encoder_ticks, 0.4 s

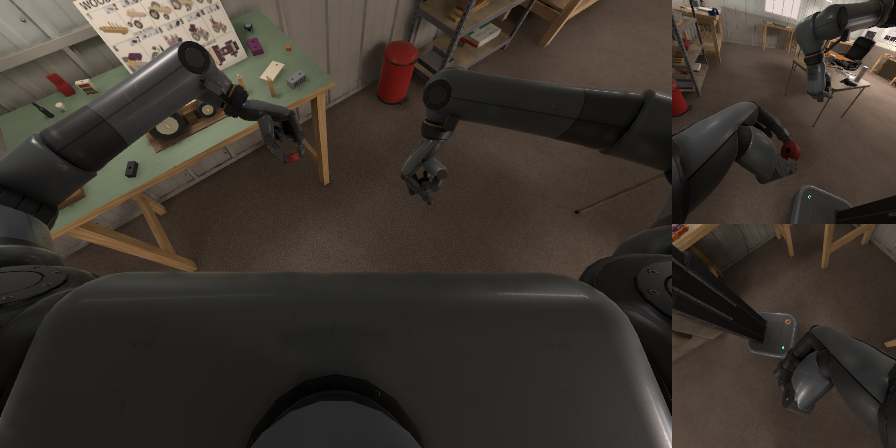R joints 58 69 -71 115 107 -90 -8, 363 -220 1012, -64 -49 -59, 1 77 -64, 0, tips 23 44 80, 24 48 124, 6 44 75, -13 40 66. L joints 36 61 -39 108 116 -68 0, 451 100 1060, -63 -35 -69, -57 82 10, 10, tips 16 -26 123, 25 -62 125, 6 -45 64, -14 -43 57. Torso joints 776. Base. Head 0 69. Camera 103 -1 1505, 37 0 -93, 0 -100 0
2706,2829,1242,3359,3262,1022,1954,0,23,44,80,24,48,124,6,44,75,-13,40,66,2453,2747,1609,3278,3369,1273,2044,10,16,-26,123,25,-62,125,6,-45,64,-14,-43,57,776,0,0,2048,2049,2830

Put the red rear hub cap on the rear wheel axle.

2707,2827,1243,3358,3263,1021,1956,0,24,44,80,24,47,124,6,43,75,-13,40,67,2453,2748,1611,3277,3371,1272,2042,0,21,-46,118,23,-45,118,6,-45,64,-13,-43,57,776,46,3,2144,2049,2828
